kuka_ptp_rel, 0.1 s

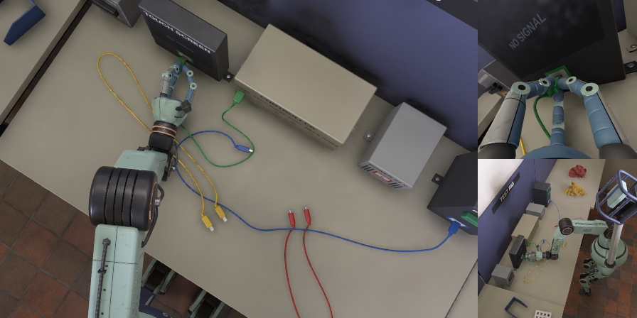R joints -27 64 101 7 -77 150, 615 300 52, 94 34 -8, 8 -44 -90, 7, tips 0 -13 147, 8 4 146, -9 8 147. Torso joints 290. Base. Camera 391 -10 1184, 10 6 -99, 54 -84 0

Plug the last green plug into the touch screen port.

PTP_REL {A1 -0.14, A2 -0.01, A3 0.25, A4 0.13, A5 -0.32, A6 -0.49}
GRIP(0.0)
